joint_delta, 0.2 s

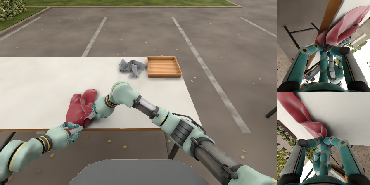R joints 50 -4 -57 83 80 -84 -117, 480 224 863, 7 67 -74, -89 -30 -35, 2, tips 0 -9 144, 6 4 144, -8 5 145. L joints -16 56 -6 133 -159 52 73, 418 285 841, 72 -34 -60, 60 75 29, 0, tips 0 10 145, 7 -5 144, -5 -4 144. Torso joints 360. Base. Head 0 45. Camera 106 3 1397, 71 0 -71, 0 -100 0

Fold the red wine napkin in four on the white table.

R498498498502497500504498t500509495i489493493m514491491 L485512517499517487500499t500493496i491506494m508506493 B500500500 E500500
